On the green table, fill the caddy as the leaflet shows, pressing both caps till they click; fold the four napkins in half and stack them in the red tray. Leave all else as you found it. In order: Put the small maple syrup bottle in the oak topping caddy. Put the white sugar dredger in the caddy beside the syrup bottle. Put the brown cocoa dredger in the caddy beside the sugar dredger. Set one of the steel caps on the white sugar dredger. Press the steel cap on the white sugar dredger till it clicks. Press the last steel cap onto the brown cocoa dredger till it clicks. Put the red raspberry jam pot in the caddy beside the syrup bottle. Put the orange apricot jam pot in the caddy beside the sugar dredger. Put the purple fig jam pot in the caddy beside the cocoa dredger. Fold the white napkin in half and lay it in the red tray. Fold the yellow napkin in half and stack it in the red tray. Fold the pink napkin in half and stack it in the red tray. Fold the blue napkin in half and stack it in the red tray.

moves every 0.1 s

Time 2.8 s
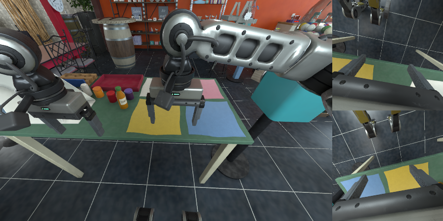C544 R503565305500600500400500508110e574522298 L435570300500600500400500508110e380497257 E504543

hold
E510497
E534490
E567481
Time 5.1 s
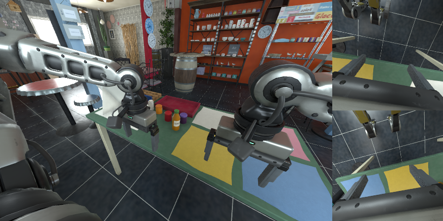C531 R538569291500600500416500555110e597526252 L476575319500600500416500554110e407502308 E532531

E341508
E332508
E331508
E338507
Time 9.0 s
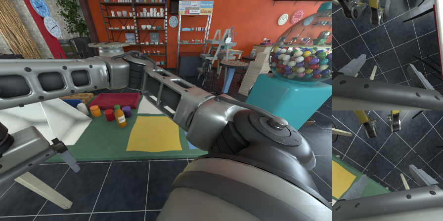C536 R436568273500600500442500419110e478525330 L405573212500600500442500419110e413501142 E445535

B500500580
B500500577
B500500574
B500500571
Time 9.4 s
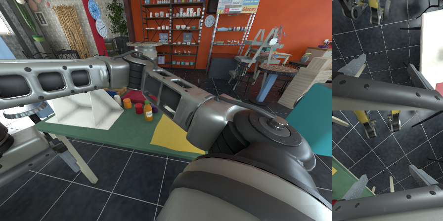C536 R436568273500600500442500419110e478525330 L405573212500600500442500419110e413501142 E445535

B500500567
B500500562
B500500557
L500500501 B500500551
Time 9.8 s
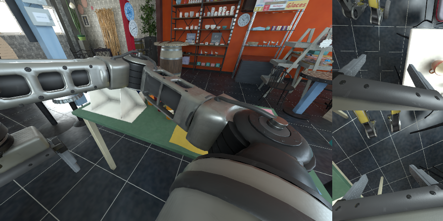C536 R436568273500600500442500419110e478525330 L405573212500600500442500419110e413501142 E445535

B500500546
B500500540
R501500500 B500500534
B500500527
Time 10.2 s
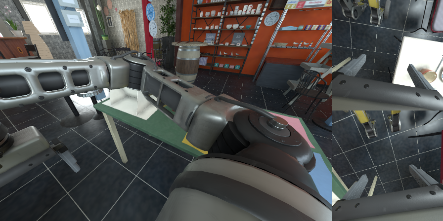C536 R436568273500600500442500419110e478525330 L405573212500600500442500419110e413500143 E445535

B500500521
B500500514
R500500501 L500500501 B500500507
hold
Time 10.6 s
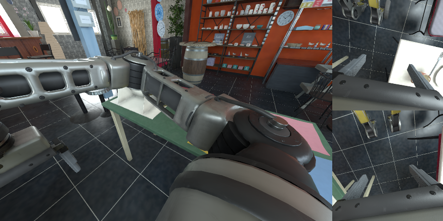C536 R436568273500600500442500419110e478525330 L405573212500600500442500419110e412500143 E445535

hold
hold
hold
E509500
E533500
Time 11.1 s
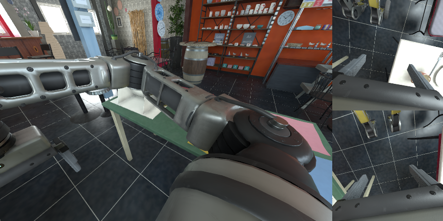C536 R436568273500600500441500419110e479525330 L404573213500600500441500419110e412500143 E445535

E567500
E600500
E623500
E631500
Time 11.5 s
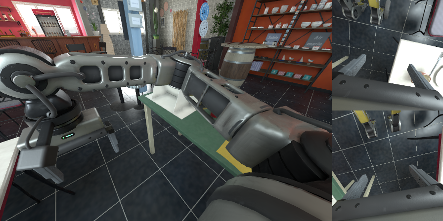C536 R456568292500600500416500445110e516525330 L405573246500600500417500445110e387500179 E466535

E623500
E599500
E564500
hold
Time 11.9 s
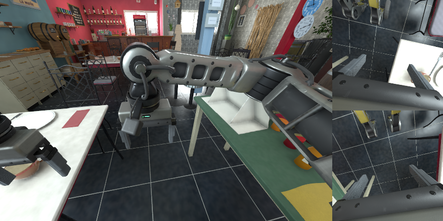C536 R488568303500600500401500488110e559525311 L422573285500600500401500488110e377500233 E492535

hold
hold
hold
hold
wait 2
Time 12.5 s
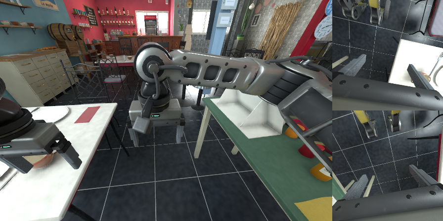C536 R491568304500600500400500493110e563525308 L425573289500600500400500492110e377500238 E495535

B505500500
B514500499
B526500497
B538500496
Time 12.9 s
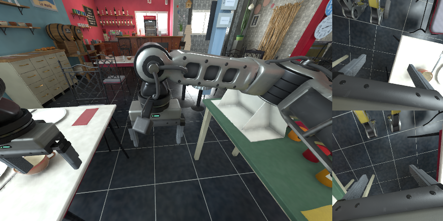C536 R491568304500600500400500493110e563525307 L425573289500600500400500492110e377500236 E495535

B548500496
B556500496
B561500495
B564499494
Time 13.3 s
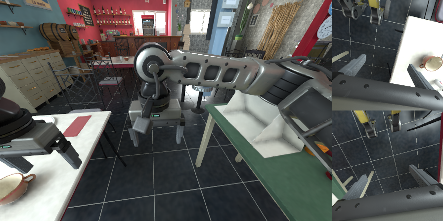C536 R491568304500600500400500493110e563525305 L425573289500600500400500492110e377500234 E495535

B565499494
B564500495
B561500495
B555500495
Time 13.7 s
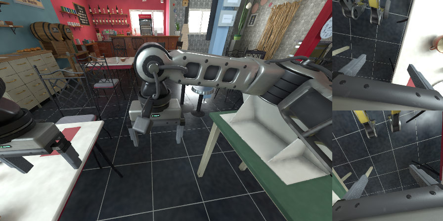C536 R491568304500600500400500493110e563525305 L425573289500600500400500492110e377500234 E495535

B546500496
B537500497
B526500498
B514500498
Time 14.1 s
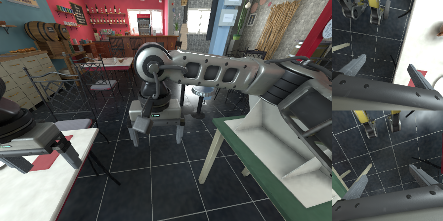C536 R491568304500600500400500493110e563525307 L425573289500600500400500492110e377500237 E495535

B505500499
B505500500
B512500501
B521500501
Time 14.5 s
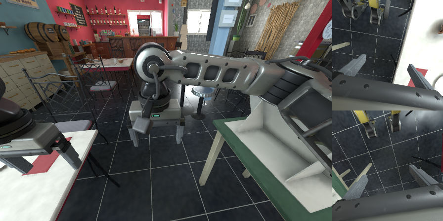C536 R491568304500600500400500493110e563525307 L425573289500600500400500492110e377500237 E495535

B528500501
B535500501
B541500501
B546500501
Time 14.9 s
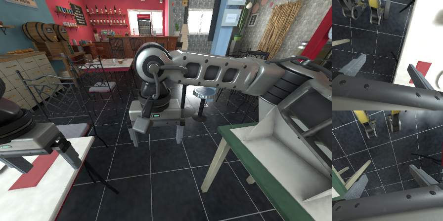C536 R491568304500600500400500493110e563525306 L425573289500600500400500492110e377500236 E495535

B551500501
B556500501
B561500502
B565500502
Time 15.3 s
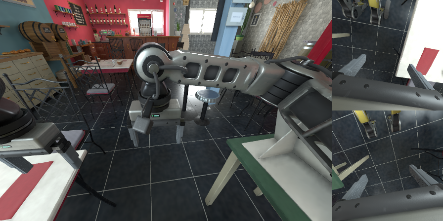C536 R491568304500600500400500493110e563525305 L425573289500600500400500492110e377500235 E495535

B568500502
B569500502
B571500502
B572500502
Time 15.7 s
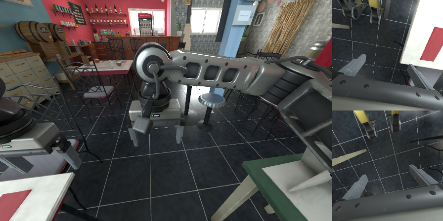C536 R491568304500600500400500493110e563525308 L425573289500600500400500492110e377500238 E495535

B573500501
B572500501
B570500502
B568500502
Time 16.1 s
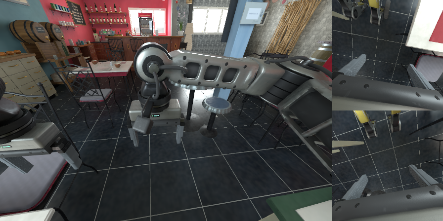C536 R491568304500600500400500493110e563525304 L425573289500600500400500492110e377500234 E495535

B566500502
B563500502
B559500502
B554500501
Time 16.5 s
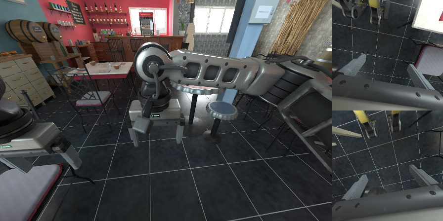C536 R491568304500600500400500493110e563525305 L425573289500600500400500492110e377500235 E495535

B549500501
B544500501
B538500501
B531500501
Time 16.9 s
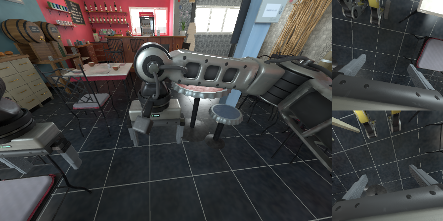C536 R491568304500600500400500493110e563525306 L425573289500600500400500492110e377500236 E495535

B524500501
B517500501
B510500500
hold
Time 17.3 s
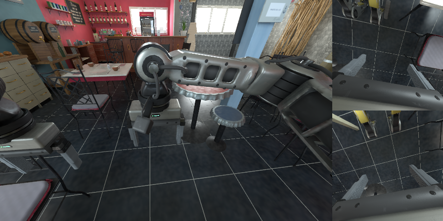C536 R491568304500600500400500493110e563525308 L425573289500600500400500492110e377500238 E495535

hold
hold
B502500498
B506500492
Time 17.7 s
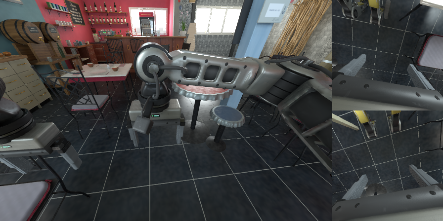C536 R491568304500600500400500493110e563525308 L425573289500600500400500492110e377500238 E495535

B511500485
B516500478
B521499472
B526499465
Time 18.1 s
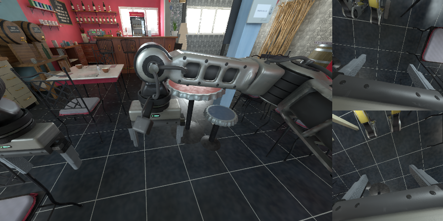C536 R491568304500600500400500493110e562525308 L425573289500600500400500492110e377500235 E495535

L501500501 B530499458
R501500501 B534499452
B538498446
B542498441
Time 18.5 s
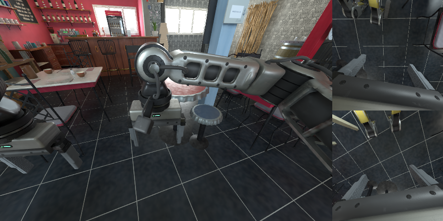C536 R492568304500600500400500493110e561525308 L425573289500600500400500492110e377500233 E495535

B546497436
B549497432
L501500501 B551496428
B553496424
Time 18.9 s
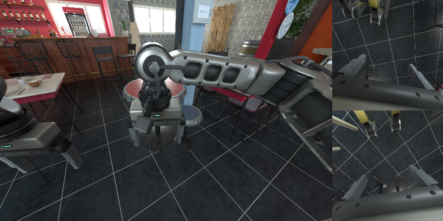C536 R492568304500600500400500493110e561525307 L425573289500600500400500492110e377500232 E495535

B555496421
B557496419
B559496417
B560495416
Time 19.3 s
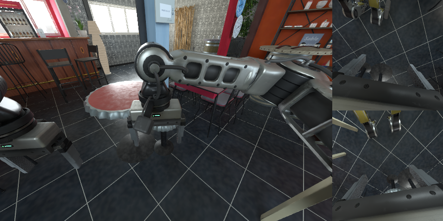C536 R492568304500600500400500493110e560525307 L425573289500600500400500492110e377500231 E495535

B560495416
B560495416
B559496416
B559496417
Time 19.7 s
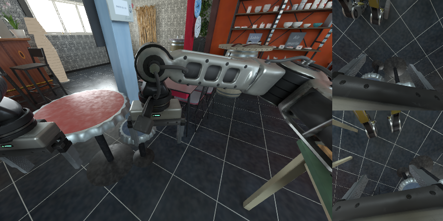C536 R492568304500600500400500493110e563525308 L425573289500600500400500492110e377500238 E495535

B557496419
B556496421
R501500499 B554496424
B551496428
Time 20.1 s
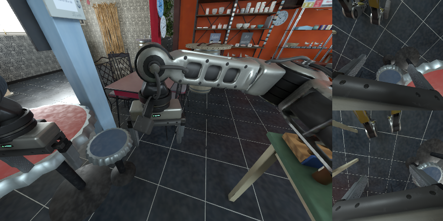C536 R492568304500600500400500493110e561525307 L425573289500600500400500492110e377500232 E495535

B548497432
B545497436
B542498441
R500500500 B538498446
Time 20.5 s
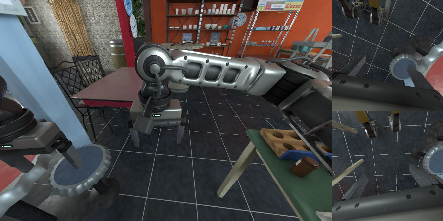C536 R492568304500600500400500493110e563525308 L425573289500600500400500492110e377500238 E495535

B534498452
L499500499 B529499458
B525500465
B520500471
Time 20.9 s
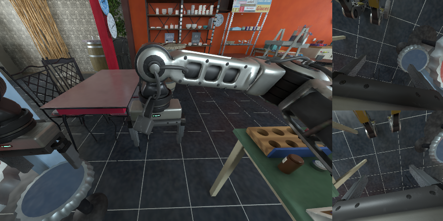C536 R492568304500600500400500493110e562525308 L425573289500600500400500492110e377500236 E495535

R499500500 B516499478
B511499485
L500500499 B506500493
B506501498
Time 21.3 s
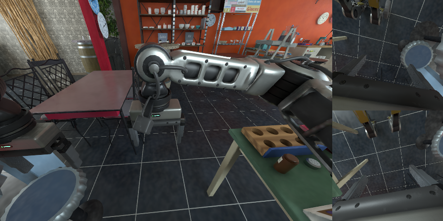C536 R491568304500600500400500493110e563525308 L425573289500600500400500492110e377500238 E495535

B516500500
B532500500
B545500500
B549500499
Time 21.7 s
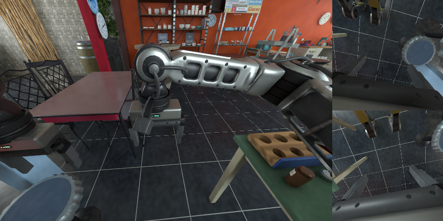C536 R492568304500600500400500492110e563525305 L425573289500600500400500492110e377500235 E495535

B543500499
B529500500
R500499498 L500499498
hold
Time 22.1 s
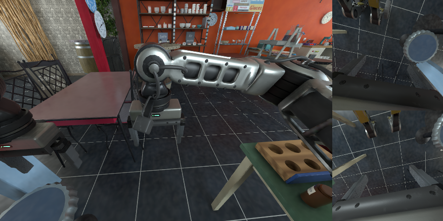C536 R492568304500600500400500493110e563525308 L425573289500600500400500492110e377500238 E495535

hold
hold
hold
hold
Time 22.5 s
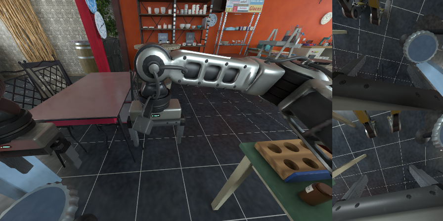C536 R491568304500600500400500493110e563525308 L425573289500600500400500492110e377500238 E495535

hold
E490503
E466512
E439521
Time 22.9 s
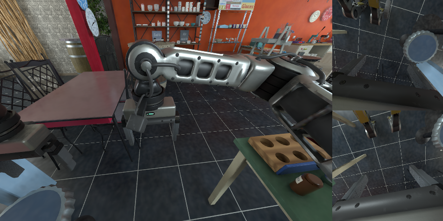C536 R488567304500600500401500488110e559524311 L423573286500600500401500488110e377500233 E493536

E424527
E433524
hold
hold
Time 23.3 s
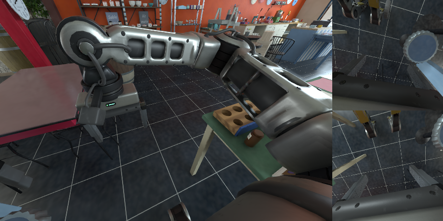C542 R468565299500600500408500461110e534522326 L410571263500600500408500461110e380498200 E476542

hold
hold
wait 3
B501500500
B506500499
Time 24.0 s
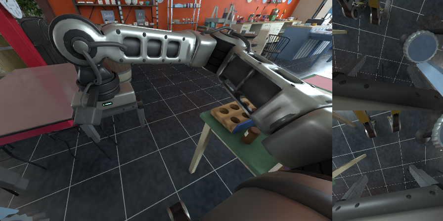C543 R466565298500600500409500459110e532522327 L409571262500600500409500459110e381498198 E475542

B515500499
B525500498
B534500497
B541500496
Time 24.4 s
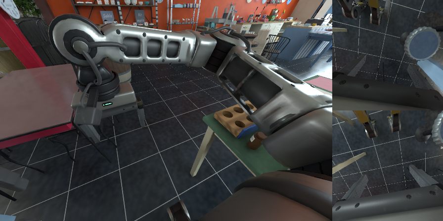C543 R466565298500600500409500459110e532522327 L409571262500600500409500459110e381498198 E475542

B548500496
B555500495
B560499494
B564499494
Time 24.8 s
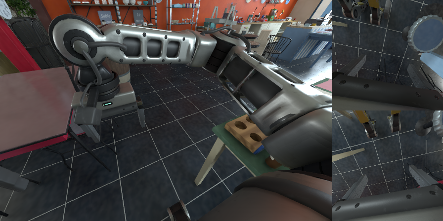C543 R466565298500600500409500459110e532522327 L409571262500600500409500459110e381498198 E475542

B567500494
B569500494
B570500494
B570499494
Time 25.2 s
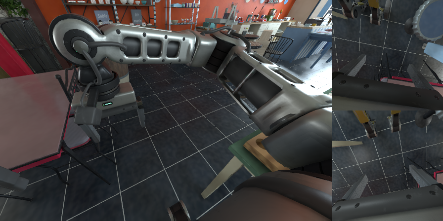C543 R466565298500600500409500459110e532522327 L409571262500600500409500459110e381498198 E475542

B568499494
B565500494
B561500494
B556500495
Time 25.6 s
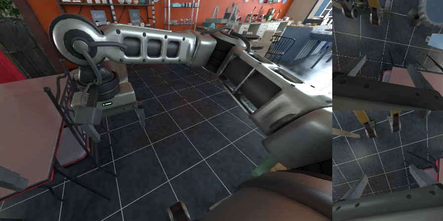C543 R466565298500600500409500459110e532522327 L409571262500600500409500459110e381497197 E475542

B550500496
B543500496
B535500496
B527500497
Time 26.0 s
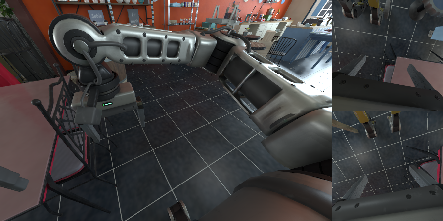C543 R466565298500600500409500459110e532522326 L409571262500600500409500459110e381497197 E475542

B518500499
B509500500
B504500498
B504500493
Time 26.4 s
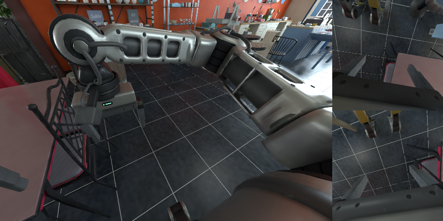C543 R466565298500600500409500459110e532522327 L409571262500600500409500459110e381498198 E475542

B509499486
B515499478
B520500471
L500500501 B524500465
